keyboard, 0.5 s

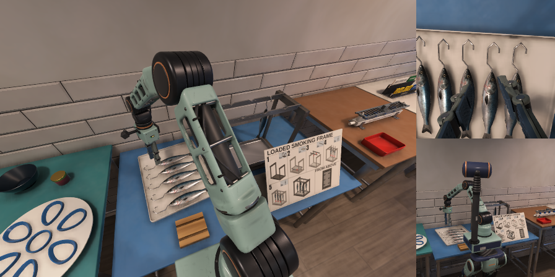R -255 590 484, 1 99 -10, -70 8 71, 43. Base. Head -19 44. Camera 742, 0 69 72, 100 0 0

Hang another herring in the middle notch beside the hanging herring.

> a72 f64 w23 i9 e17 j4
